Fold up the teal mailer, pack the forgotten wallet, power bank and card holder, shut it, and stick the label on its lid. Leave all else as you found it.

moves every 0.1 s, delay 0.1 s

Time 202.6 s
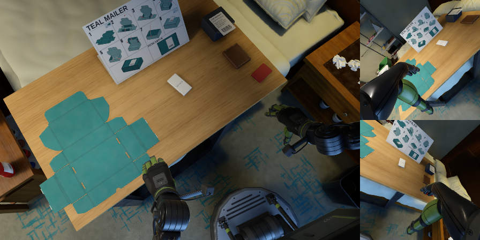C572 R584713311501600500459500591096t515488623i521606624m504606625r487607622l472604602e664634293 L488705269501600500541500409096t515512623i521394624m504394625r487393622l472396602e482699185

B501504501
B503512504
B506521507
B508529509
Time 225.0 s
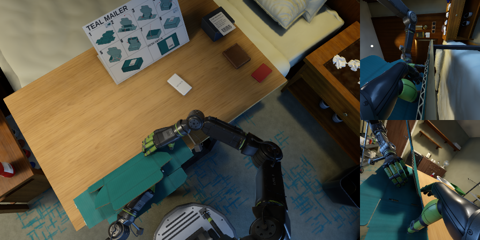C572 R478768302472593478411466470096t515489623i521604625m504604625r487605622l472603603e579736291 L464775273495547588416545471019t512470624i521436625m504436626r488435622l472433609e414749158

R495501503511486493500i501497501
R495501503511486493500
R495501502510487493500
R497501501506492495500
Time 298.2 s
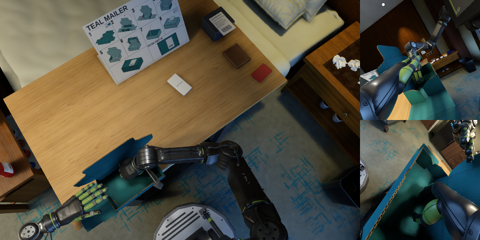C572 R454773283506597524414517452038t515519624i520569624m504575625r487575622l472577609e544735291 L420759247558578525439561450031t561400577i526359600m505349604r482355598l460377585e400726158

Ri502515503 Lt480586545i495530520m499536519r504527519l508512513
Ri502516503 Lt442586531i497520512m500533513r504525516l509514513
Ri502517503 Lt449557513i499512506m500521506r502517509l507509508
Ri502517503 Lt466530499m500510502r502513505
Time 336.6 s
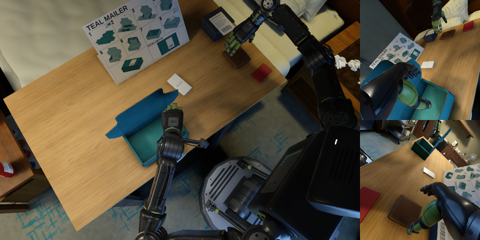C572 R569755419500600500418500442096t515488623i521606624m504606625r487607622l472604602e634719380 L497738323500598518498518402080t515501625i521406625m504406625r487406622l473407608e478716220

hold
hold
hold
hold
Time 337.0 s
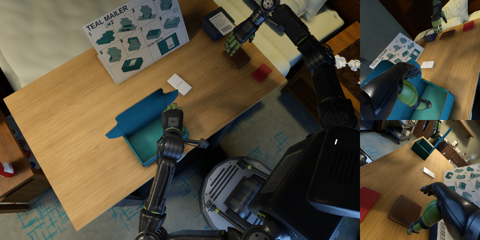C572 R569755419500600500418500442096t515488623i521606624m504606625r487607622l472604602e633719380 L497738323500598518498518402080t515501625i521406625m504406625r487406622l473407608e478716220

hold
hold
hold
hold
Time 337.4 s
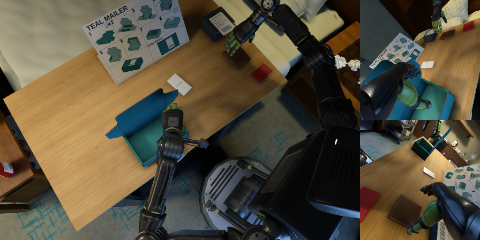C572 R569755419500600500418500442096t515488623i521606624m504606625r487607622l472604602e633719380 L497738323500598518498518402080t515501625i521406625m504406625r487406622l473407608e478716220

hold
hold
hold
hold
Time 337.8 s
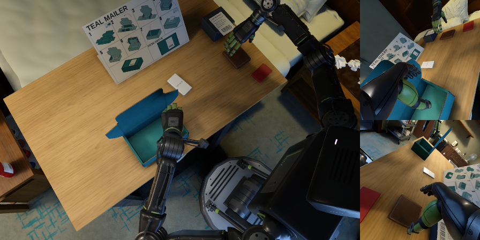C572 R569755419500600500418500442096t515488623i521606624m504606625r487607622l472604602e633719380 L497738323500598518498518402080t515501625i521406625m504406625r487406622l473407608e478716220

hold
hold
hold
hold
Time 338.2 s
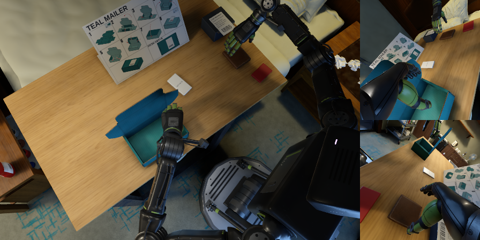C572 R569755419500600500418500442096t515488623i521606624m504606625r487607622l472604602e634719380 L497738323500598518498518402080t515501625i521406625m504406625r487406622l473407608e478716220

hold
hold
hold
hold
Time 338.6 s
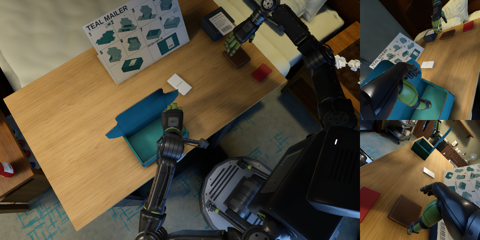C572 R569755419500600500418500442096t515488623i521606624m504606625r487607622l472604602e634719380 L497738323500598518498518402080t515501625i521406625m504406625r487406622l473407608e478716220

hold
hold
hold
hold
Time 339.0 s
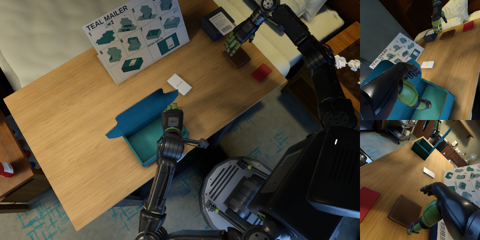C572 R569755419500600500418500442096t515488623i521606624m504606625r487607622l472604602e634719380 L497738323500598518498518402080t515501625i521406625m504406625r487406622l473407608e478716220

hold
hold
hold
hold
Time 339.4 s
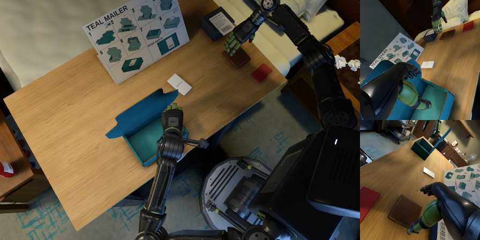C572 R569755419500600500418500442096t515488623i521606624m504606625r487607622l472604602e634719380 L497738323500598518498518402080t515501625i521406625m504406625r487406622l473407608e478716220

hold
hold
hold
hold
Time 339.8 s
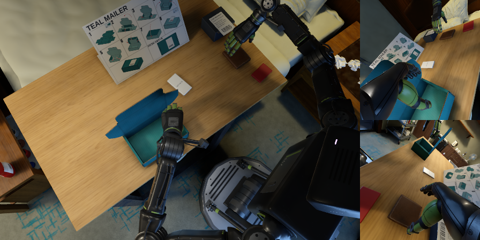C572 R569755419500600500418500442096t515488623i521606624m504606625r487607622l472604602e633719380 L497738323500598518498518402080t515501625i521406625m504406625r487406622l473407608e478716220

hold
hold
hold
hold
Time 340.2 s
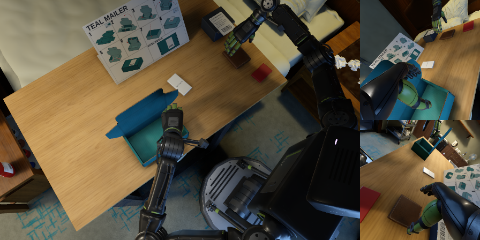C572 R569755419500600500418500442096t515488623i521606624m504606625r487607622l472604602e633719380 L497738323500598518498518402080t515501625i521406625m504406625r487406622l473407608e478716220

hold
hold
hold
hold
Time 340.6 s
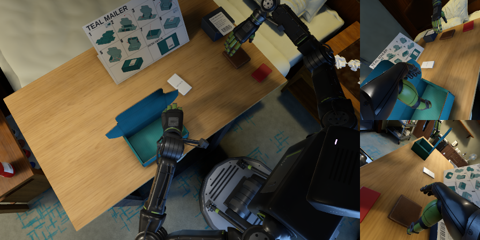C572 R569755419500600500418500442096t515488623i521606624m504606625r487607622l472604602e634719380 L497738323500598518498518402080t515501625i521406625m504406625r487406622l473407608e478716220

hold
hold
hold
hold
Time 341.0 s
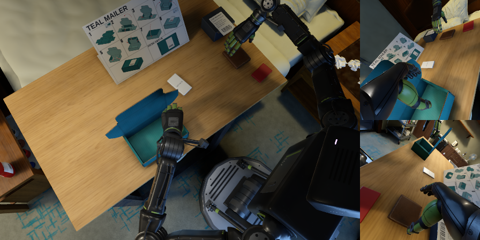C572 R569755419500600500418500442096t515488623i521606624m504606625r487607622l472604602e634719380 L497738323500598518498518402080t515501625i521406625m504406625r487406622l473407608e478716220

hold
hold
hold
hold
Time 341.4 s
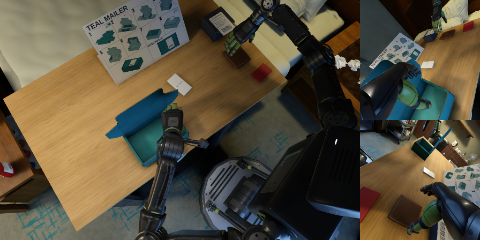C572 R569755419500600500418500442096t515488623i521606624m504606625r487607622l472604602e633719380 L497738323500598518498518402080t515501625i521406625m504406625r487406622l473407608e478716220

hold
hold
hold
hold
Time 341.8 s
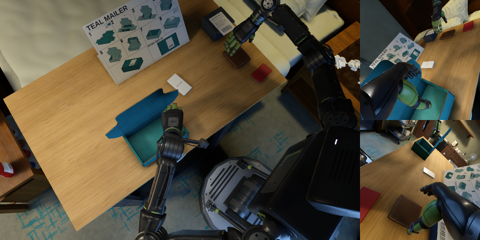C572 R569755419500600500418500442096t515488623i521606624m504606625r487607622l472604602e633719380 L497738323500598518498518402080t515501625i521406625m504406625r487406622l473407608e478716220

hold
hold
hold
R500502499 L499499495500499500500
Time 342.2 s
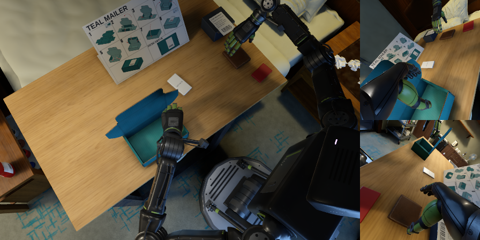C572 R569755419500600500418500442096t515488623i521606624m504606625r487607622l472604602e634719380 L497738323500598518498518402080t515501625i521406625m504406625r487406622l473407608e478716220

R499516500 L490498479500495500500
R498532501500499500500 L480498461501491500500
R498540500 L476498452501489500500
R499539499 L477498451501489500500
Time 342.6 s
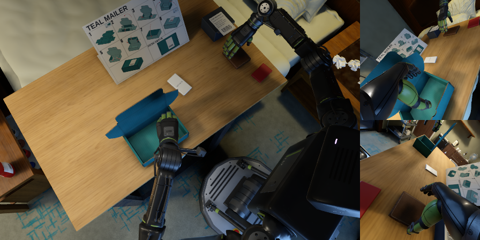C572 R568764420500600500419500441096t515488623i521606624m504606625r487607622l472604602e632722380 L491738313498598518507518402080t515501625i521406625m504406625r487406622l473407608e478715211

R500531499 L477497452501489500500
R500519499t500511502i500495501m500495500r500495500l501497502 L477497453500489500500
R500509499t500507502 L476498452500489500500
R501505499i500493500m499494500l500497502 L477498453501489500500
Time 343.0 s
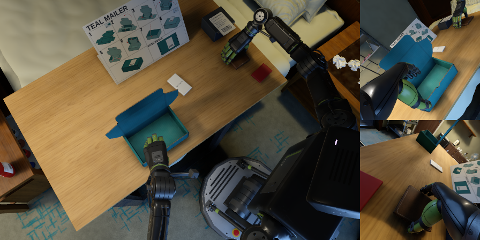C572 R567775420499600500419499441096t515492624i521602625m505606625r487604622l472603603e630726378 L481737292495598519523519405080t515501625i521406625m504406625r487406622l473407608e484710188

Rt500502501i500494500m500493501r500496500l500497501 L476498453501489500500
R501501499i500494500m500493501r500496500 L477498454500489499500
R499484494i500500501m500493501r500496500l500496502 L477498455500489499500
R495466486t500503501m500493501r500496500l500494502 L478497457500490500500
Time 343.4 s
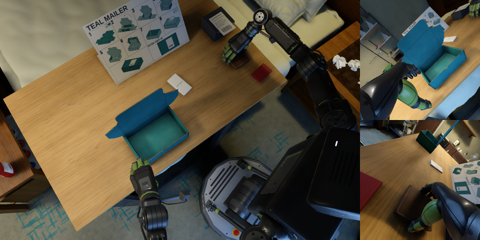C572 R567775419499600500419499441094t515491624i521597625m504601625r487599622l473597606e629726378 L470736272492598519539521410080t515501625i521406625m504406625r487406622l473407608e495699168

R489460474m500495500r500496500e516491502 L487498472500493500500
R485467463i500501500m499500500r500501500l499500500 L496499489
R482476457t500511502i500496500m500499500r501500500l499504499
R480482456t500520503i500491501m500497500r500499500
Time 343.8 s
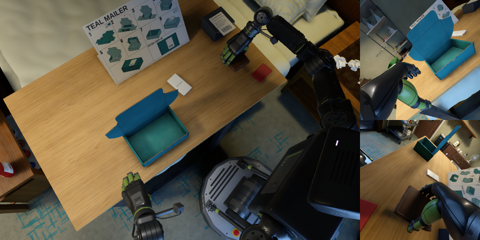C572 R562761407500600501419500441092t515491624i521599626m504598625r487598622l473591609e636724378 L465736262491598519546521414080t515501625i521406625m504406625r487406622l473407608e504691160

R479485455t500525503i500488502m501493500r500497500 L501499500
R480485454499500500500t500521502i500488502m500492500r500496501
R480485453t500520502i499487502m500491500r500495501
R480485454
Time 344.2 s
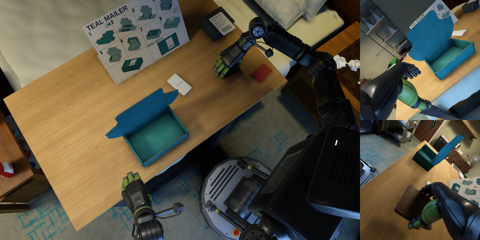C572 R553755387500600501419501441086t516497625i521598626m504598625r487598622l472594607e637725377 L465736262491598518546521414080t515501625i521406625m504406625r487406622l473407608e504691160

R480486455r500496500
R480486454
R479486455
R478486455
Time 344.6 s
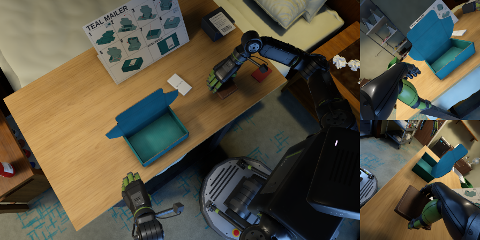C572 R544749368500600501419500442085t516497625i520597626m504597625r487597622l472594607e632727377 L465736262491598518546521414080t515501625i521406625m504406625r487406622l473407608e504691160

R475488457t498520501i500488501m501493500r501496500
R471491459
R467494462
R463497466
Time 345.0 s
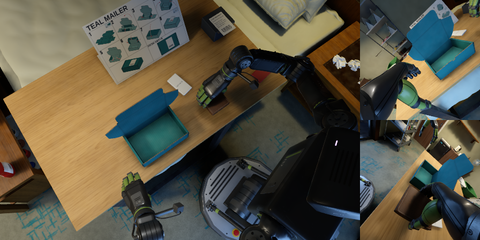C572 R532745349500600500419500442085t515497625i521596626m504597625r488597621l472594607e618729376 L465736262490598518546521414080t515501625i521406625m504406625r487406622l473407608e504691160

R459501471r500495501
R457503474
R457504476
R456504477
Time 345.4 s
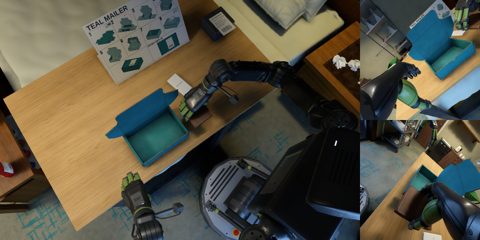C572 R513746337500600500419500442085t515496625i521596626m504597625r487597622l472594607e599730371 L465736262491598518546521414080t515501625i521406625m504406625r487406622l473407608e504691160

R456504477
R456504477
R456505477
R456505478t500520502r500496500
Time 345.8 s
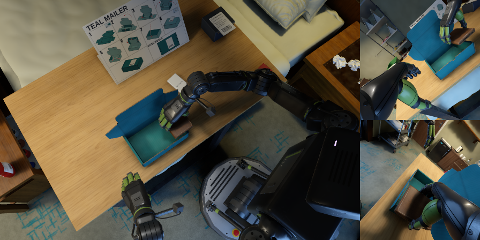C572 R494748327500600500419500441085t515496625i521596626m504596625r487597622l472594607e581729362 L465736262491598518546521414080t515501625i521406625m504406625r487406622l473407608e504691160

R456505478
R459504479
R475502487
hold
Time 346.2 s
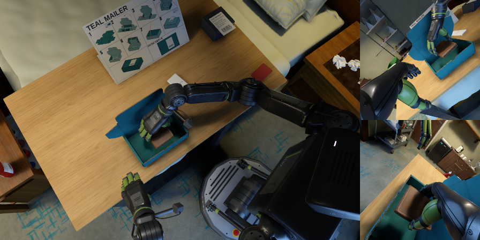C572 R475751317500600500419500441085t515496625i521596626m504596625r487597622l472594607e565724349 L465736262491598518546521414080t515501625i521406625m504406625r487406622l473407608e504691160

hold
hold
hold
hold
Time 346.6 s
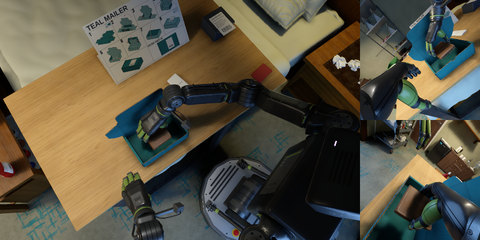C572 R475751317500600500419500442085t515496625i521596626m504596625r487596622l472594607e564723348 L465736262490598518546521414080t515501625i521406625m504406625r487406622l473407608e504691160

R501499501
L501499501
Rt501520502r500495501
hold
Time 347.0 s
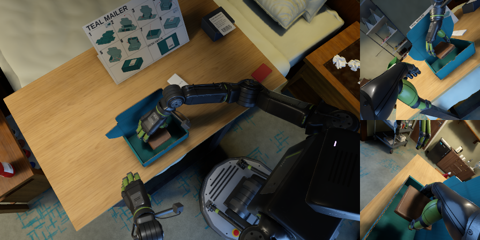C572 R475751318500600500419500442085t515496625i521596626m504596625r487596622l472594607e564723348 L465736262491598518546521414080t515501625i521406625m504406625r487406622l473407608e503691160

hold
R501513500 L502499500
R500528500m500494500r500497500
R500535499e503512496
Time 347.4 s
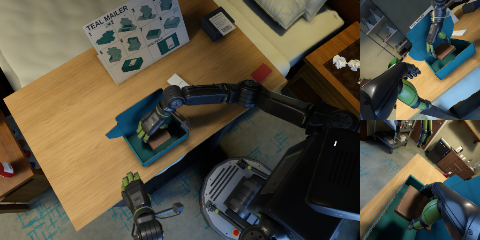C572 R475755318500600500419500442085t516496625i521596626m504596625r487596622l472594607e564724348 L465736262491598518546521414080t515501625i521406625m504406625r487406622l473407608e503691160

R501533500e503512496
R502532500e503511496
R502530500500501500500e502506498
R501522501e501502500
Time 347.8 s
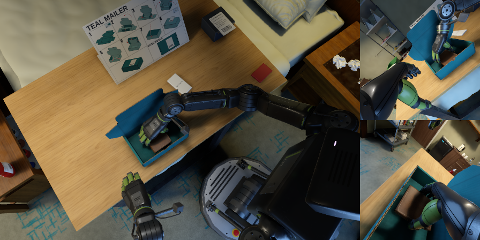C572 R474770317500600500419500442085t516496625i521596626m504596625r487596622l472594607e566730346 L465736262491598518546521414080t515501625i521406625m504406625r487406622l473407608e503691160

R501514501t499515502i500492501m500495500
R501506500t500505501i500497501m500498500r500499500
R502505500t500499500i500501500m500501500r500501500l500501500
Rt500498500i500503500m500504500r500504500l500503499
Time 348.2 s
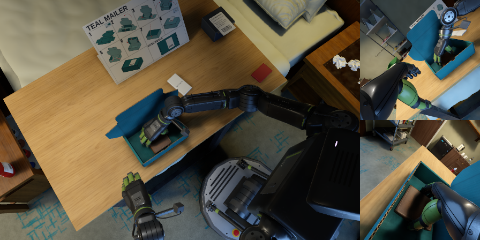C572 R474774317499600500419499442087t516494625i521597626m504596625r487596622l472594607e567731346 L465736262490598518546521414080t515501625i521406625m504406625r487406622l473407608e503691160

Rt500497500i500502501m500506501r500504500l500504498
Rt500496499i500508499m500510501r500509500l500507497
Rt500497499m500512501r500507500l500507496
Rt499497499m500513500
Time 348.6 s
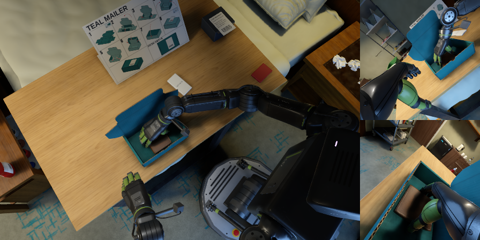C572 R474774317498600500418499442096t516489623i521603625m504599625r487604622l472600604e567731346 L465736262491598518546521414080t515501625i521406625m504406625r487406622l473407608e503691160

Rt499499499m500512499l500504498
Rm500509499l499504498
R502500500t500506502i500495501m500496500r500494500l499495503
R502481500t500511502i501500500m500485501r500488500l500494503
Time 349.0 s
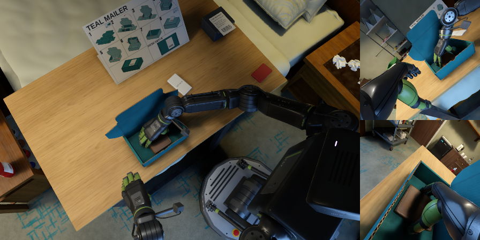C572 R474775317498600500418498442096t515487622i521604625m504611625r487606622l472603603e567731346 L465736262491598518546521414080t515501625i521406625m504406625r487406622l473407608e503691160

R503460501i500501500m500484501l500492504
R506447503501499500500t500502501m500489500r500496500l500498501
R512449506502498501500t500507501i500496501m500502500l500501500
R522454511502498502500t500503499i500497500m500498499r500499500l500499500
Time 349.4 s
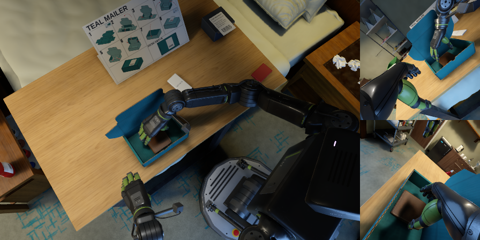C572 R476759318499600501419500441089t515495625i521603625m504595625r487595622l472596607e566726349 L465736262491598518546521414080t515501625i521406625m504406625r487406622l473407608e503691160

R531462517503498503500t500502499i500495500m500498500
R538473522503497503500t500500499i500498499
R542481525503497503500i500496500
R543489528503497503500t500503500i500499500
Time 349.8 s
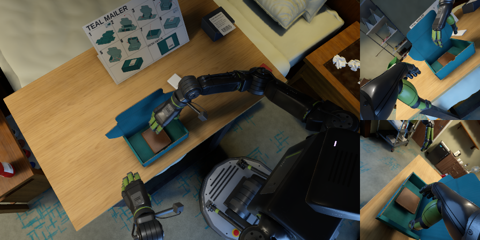C572 R489744326494600505421498439081t515500624i521597625m504593625r487594622l473592608e574722360 L465736262491598518546521414080t515501625i521406625m504406625r487406622l473407608e503691160

R542492530503497503500t500511501i500496501m500497500e540500527
R541494534503497503500t500499500i500498500m500500499
R538495537503498503500t500497500m500501500
R534498540503498503500
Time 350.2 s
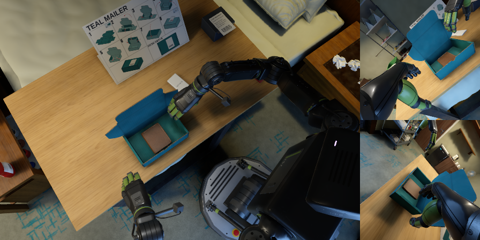C572 R506741340488599510424497435074t515504625i521593626m504592625r487594622l473591608e592723372 L465736262491598518546521414080t515501625i521406625m504406625r487406622l473407608e503691160

R530499543504497503500
R521500546504497503500
R510499549503497503500
R495500548503497503500
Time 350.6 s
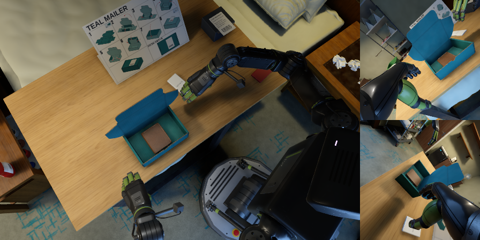C572 R516741359483597515426497432078t515500625i521593626m504594625r487594622l473591608e608723378 L465736262491598518546521414080t515501625i521406625m504406625r487406622l473407608e503691160

R483502545504498504500
R474508540504498504500
R470515534504497504500
R471528522504497503500
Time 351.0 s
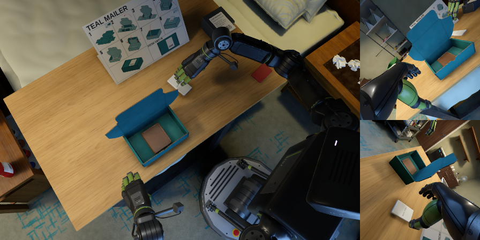C572 R508743378477596518429497429078t515500625i521593626m504594625r487594622l473591608e605721377 L465736262491598518546521414080t515501625i521406625m504406625r487406622l473407608e503691160

R475534511504498503500
R486525504
R496508501
R501500500501500501500
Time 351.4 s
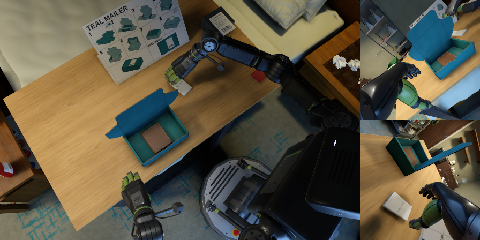C572 R499754383474594521431497427078t515500625i521593626m504594625r487594622l473591608e596724373 L465736262491598518546521414080t515501625i521406625m504406625r487406622l473407608e504691160

hold
R501502500
R499517500
R497533501500499500500
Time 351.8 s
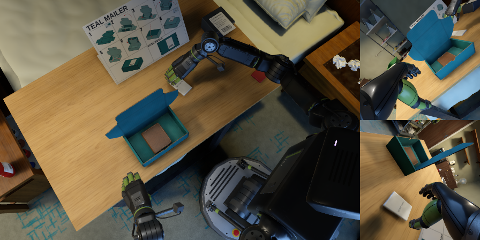C572 R499755383473594522431497427078t515500625i521593626m504594625r487594622l473591608e596724373 L465736262491598518546521414080t515501625i521406625m504406625r487406622l473407608e504691160

R497541501
R498540501500499501500
R500531500
R501519500
